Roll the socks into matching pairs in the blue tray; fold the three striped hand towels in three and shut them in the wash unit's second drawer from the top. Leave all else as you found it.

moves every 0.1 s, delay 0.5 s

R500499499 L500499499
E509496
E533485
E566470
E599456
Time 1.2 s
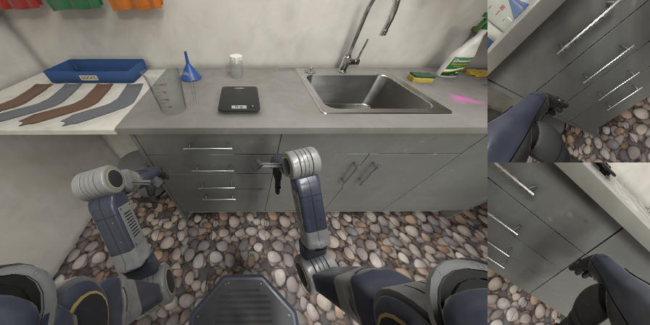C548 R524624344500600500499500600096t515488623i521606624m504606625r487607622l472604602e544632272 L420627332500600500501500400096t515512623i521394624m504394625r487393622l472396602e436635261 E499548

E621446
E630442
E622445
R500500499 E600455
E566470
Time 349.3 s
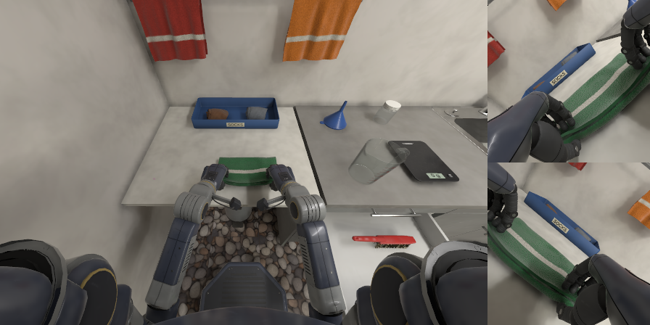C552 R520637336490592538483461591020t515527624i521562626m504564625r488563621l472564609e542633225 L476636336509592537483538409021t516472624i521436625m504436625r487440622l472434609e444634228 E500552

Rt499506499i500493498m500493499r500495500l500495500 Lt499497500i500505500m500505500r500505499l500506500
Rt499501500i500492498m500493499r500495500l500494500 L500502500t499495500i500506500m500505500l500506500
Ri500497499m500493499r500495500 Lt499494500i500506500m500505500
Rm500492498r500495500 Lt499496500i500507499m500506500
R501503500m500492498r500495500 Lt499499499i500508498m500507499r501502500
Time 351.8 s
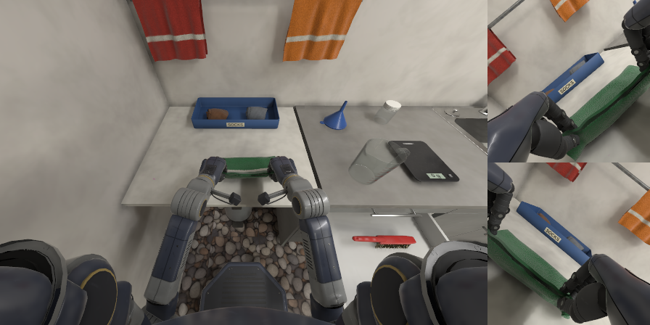C552 R521627340490590542483457589001t517534625i522551626m502550626r487547622l472549609e544634230 L476627339509590542484543411002t516465625i521448626m505448626r488453622l472451610e443635232 E500552

R500474500497500499500e517489545 L500473500497500501500
R500475499497500499500 L500475500496500501500
R499476499497499499500 L500477499496500501500e493484541
R500480500497499499500 L500480499497500501500
R500485499498500500500 L500484499
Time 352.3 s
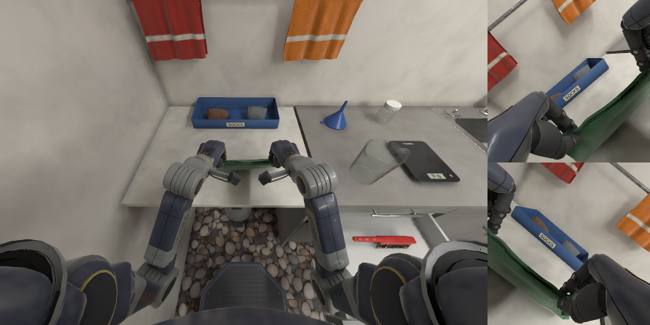C552 R521614343491593537483462591001t517534625i522550626m502550625r487547622l472549609e553635253 L476614343509592537483538409002t516465625i521448626m505448626r488453622l472451610e436635256 E500552

R500490498 L500490499499500500500
R500495498499500500500t502536484
R500499499
hold
Rm503490495
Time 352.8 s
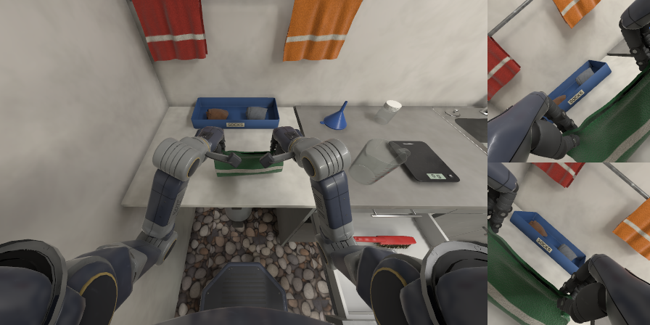C552 R521602343492595531482468593001t517534625i522550626m502549625r487547622l472549609e560627276 L476601343507595531483532407002t516465625i521449626m505449626r488453622l472451610e433627279 E500552

hold
hold
L500500499
hold
hold
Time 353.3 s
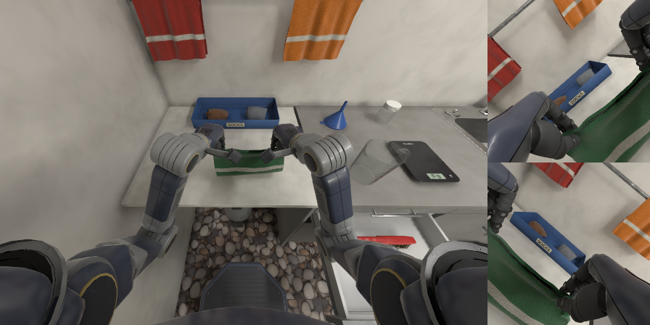C552 R521600343492595530482469593001t517534625i522551626m502549625r487547622l472549609e560627278 L476600343508595531483532407002t516465625i521449626m505449626r488453622l472451610e433626281 E500552

hold
hold
hold
hold
hold
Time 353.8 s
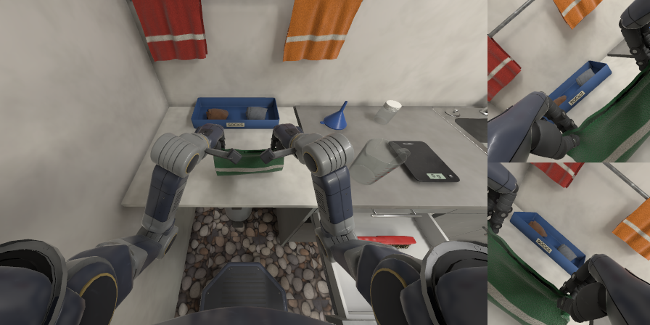C552 R521600343492595530482469593001t517534625i522551626m502549626r487547622l472549609e560627278 L476600343508595531483532407002t516465625i521449626m505449626r488453622l472451610e433626281 E500552

hold
hold
hold
hold
hold
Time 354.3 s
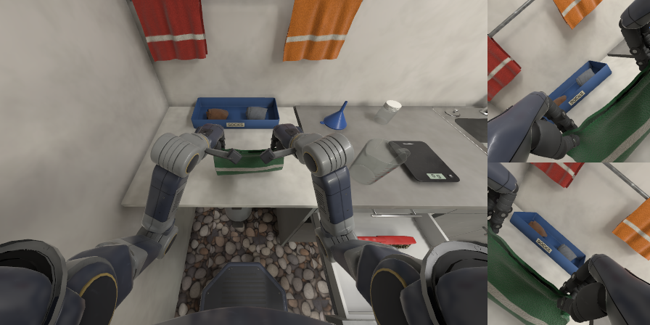C552 R521600343492595530482469593001t517534625i522551626m502549626r487547622l472549609e560627278 L476600343508595531483532407002t516465625i521449626m505449626r488453622l472451610e433626281 E500552

hold
B499499500
B493494500
B482487500
R502498496501500500500 L502498496 B472479500
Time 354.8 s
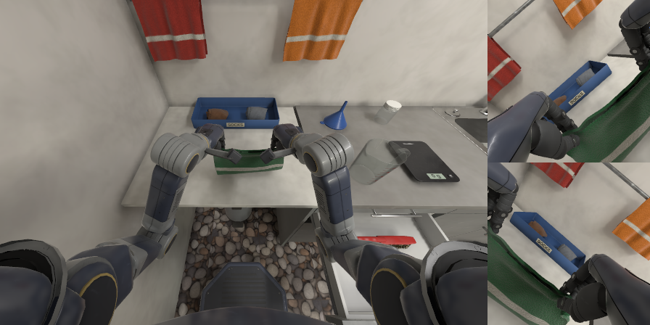C552 R521600343492595530482469593001t517534625i522551626m502549626r487547622l472549609e560627278 L476600343508595531483532407002t516465625i521449626m505449626r488453622l472451610e433626281 E500552

B463472500
B456467500
B452464500
B452464500
B454465500
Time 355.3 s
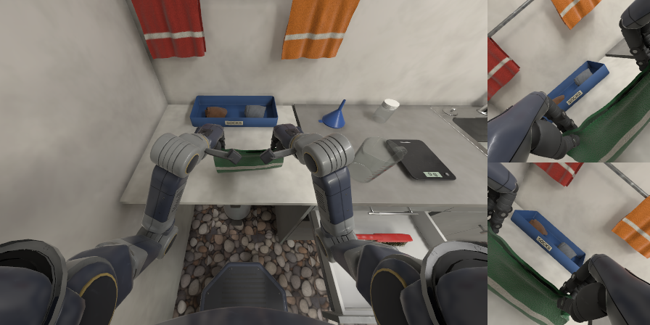C553 R521601342492595530482469593001t517534625i522551626m502549626r487547622l472549609e561626278 L476601343508595530483531407002t516465625i521449626m505449626r488453622l472451610e433626280 E500552

B458468500
B465473500
B473480500
B483487500
B493494500
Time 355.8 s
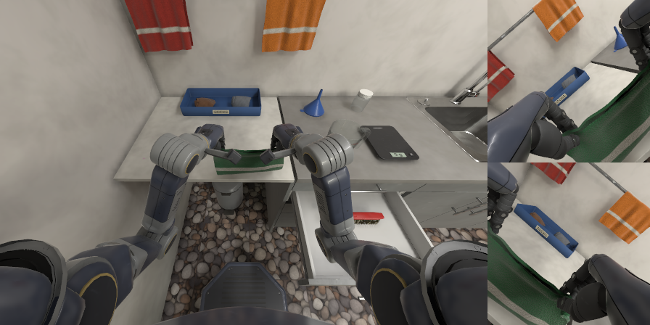C552 R520600343492595531482468593001t517534625i522551626m502549626r487547622l472549609e558627281 L476600344507595531483532407002t516465625i521449626m505449626r488453622l472451610e431626283 E500552

B499494500
B500486500
R502500499 B499476500
B497466500
B496457500
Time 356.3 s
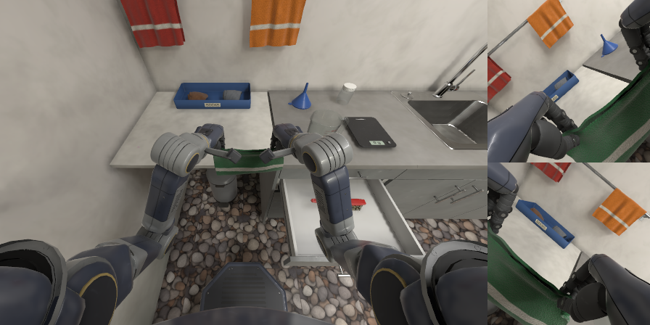C552 R520600344492595531482468593001t517534625i522551626m502549626r487547622l472549609e559627280 L475600344507595531483532407002t516465625i521449626m505449626r488453622l472451610e432626282 E500552

L503499498500500501500 B495450500
B495445500
L499500500 B495440500
B495436500
B494435500
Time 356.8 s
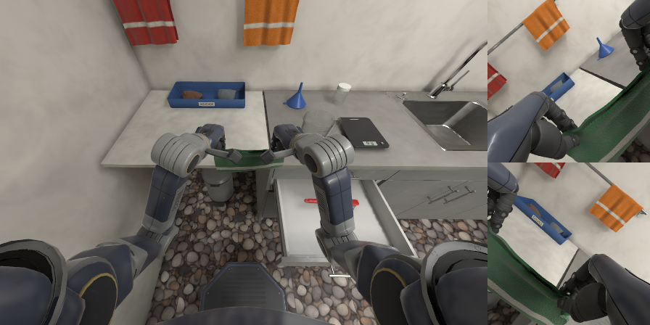C552 R521600343492595531482468593001t517534625i522551626m502549626r487547622l472549609e559627278 L476601343508595531483532407002t516465625i521449626m505449626r488453622l472451610e432626281 E500552

B494435499
B494436499
B494438500
B495443500
B496448500
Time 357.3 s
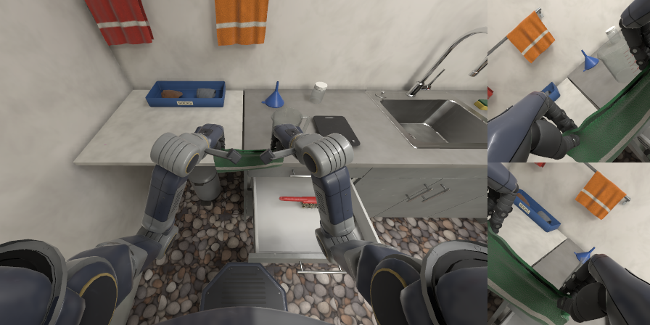C552 R521601343492595531482468593001t517534625i522551626m502549626r487547622l472549609e557627278 L476601343507595531483531407002t516465625i521449626m505449626r488453622l472451610e430626281 E500552

B496455500
B497463500
B498472500
B498481500
B499491500
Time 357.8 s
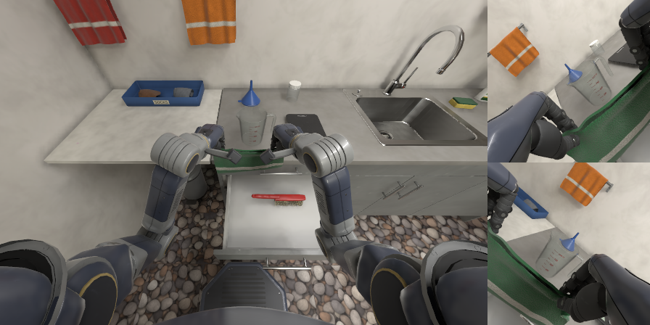C552 R520600343492595531482468593001t517534625i522551626m502549626r487547622l472549609e557627278 L475600344507595531483531407002t516465625i521449626m505449626r488453622l472451610e429626281 E500552

hold
hold
hold
hold
hold
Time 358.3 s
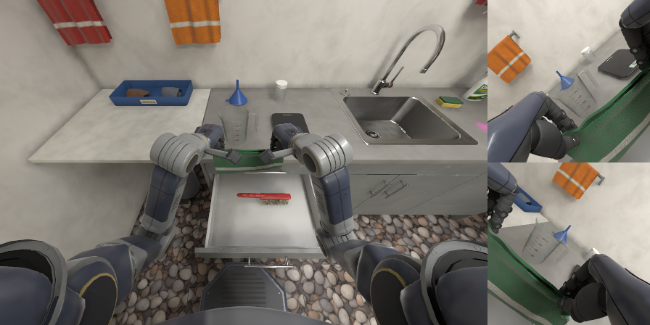C552 R520601343492595531482468593001t517534625i522551626m502549626r487547622l472549609e559627278 L475600344507595531483531407002t516465625i521449626m505449626r488453622l472451610e432626281 E500552

hold
hold
hold
hold
R500506498 L500506498
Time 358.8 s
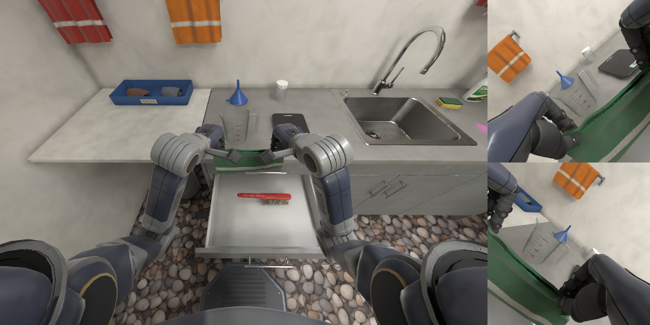C552 R521600343492595531482468593001t517534625i522551626m502549626r487547622l472549609e560627278 L476601343507595531483531407002t516465625i521449626m505449626r488453622l472451610e433626281 E500552

R500514497499500500500 L500514497499500500500
R500522496498500500500 L500522496498500500500
R500528495497500500500 L500528495497500500500
R500533495497500500500 L500533495497500500500
R500535495497500499500 L499535495497500500500
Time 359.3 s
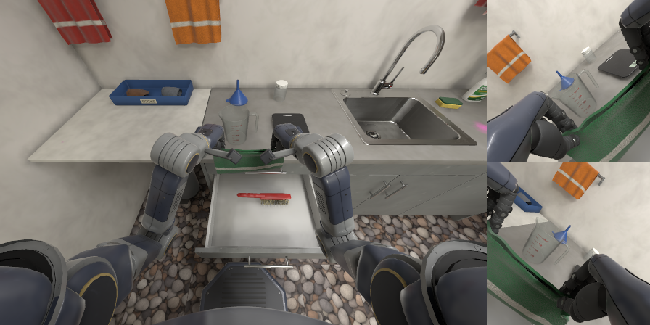C552 R521601343492595531482468593001t517534625i522551626m502549626r487547622l472549609e560627278 L476601343507595531483531407002t516465625i521449626m505449626r488453622l472451610e433626281 E500552

R500535495 L500535494497501500500
R500536495498500500500 L500535494497501500500
R500536495497500500500 L499536495498500500500
R500535495497500500500 L500536495498500500500
R500535495497500500500 L500536495497500500500
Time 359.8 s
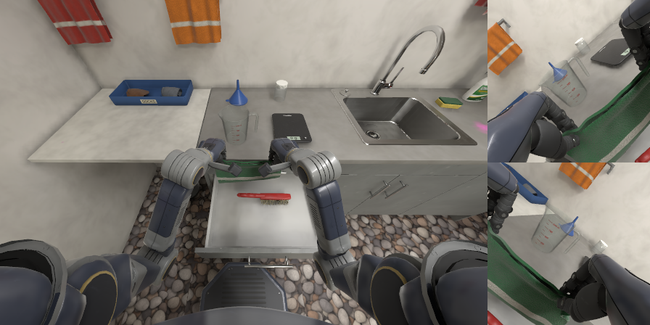C552 R521616342492596526482473595001t517534625i522551626m502549626r487547622l472549609e557633264 L476616342507596526483527405002t516465625i521449626m505449626r488453622l472451610e434632267 E500552

R501536496 L500536495
R501536496498500500500 L500536495498500500500
R500536495498500500500 L499535495498500500500
R500535495498500500500 L499535496498500500500
R500535495498500500500 L500535496498500500500
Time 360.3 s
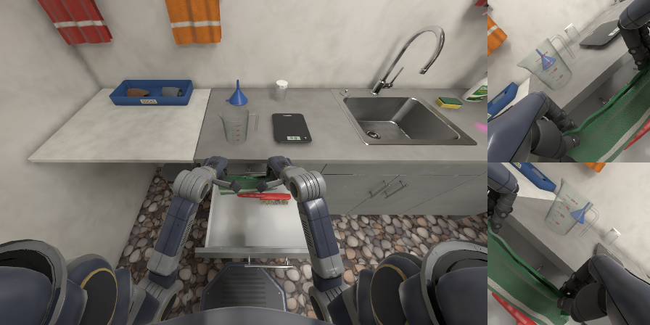C552 R520638339492598520482479596001t517534625i522551626m502549626r487547622l472549609e549636242 L476638339508598520482521404002t516465625i521449626m505449626r488453622l472451610e439636244 E500552

R500533496498500500500 L500533496498500500500
R500529496498500500500 L500529496498500500500
R500522497 L500522496
R500515498 L500515497
R500508498 L500508498
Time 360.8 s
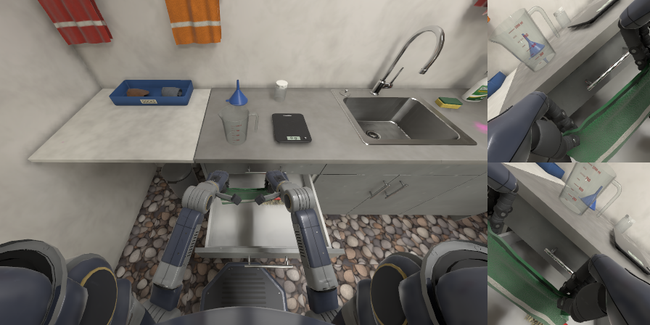C552 R521656337492598517482482597001t517534625i522550626m502549626r487547622l472549609e545635232 L476656337508598516482518403002t516465625i521449626m505449626r488453622l472451610e443635234 E500552

R500502498499500500500
hold
hold
hold
hold
